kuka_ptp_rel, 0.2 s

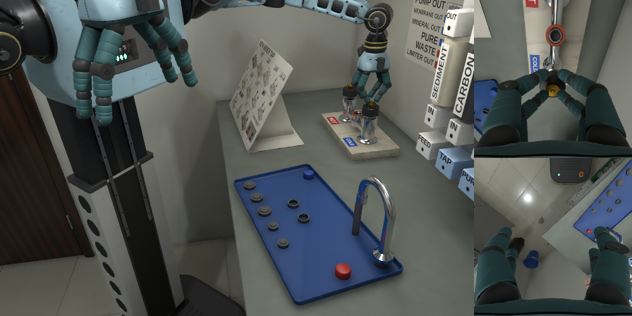R joints -21 134 46 119 -47 83 143, 366 -187 445, 0 0 -100, 0 100 0, 112, tips 19 -66 131, 19 66 131, -19 66 131, -19 -66 131. L joints 23 87 -39 78 -89 74 35, 386 592 171, 0 0 -100, 69 72 0, 11, tips 19 14 131, 19 -13 131, -19 -14 131, -19 14 131. Torso joints 828. Base. Camera 717 -435 586, -56 66 -51, 79 61 -7

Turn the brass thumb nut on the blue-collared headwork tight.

L: PTP_REL {A1 -0.91, A2 1.37, A3 -0.39, A4 2.41, A5 0.69, A6 -1.31, A7 24.87}
L: GRIP(11.8)
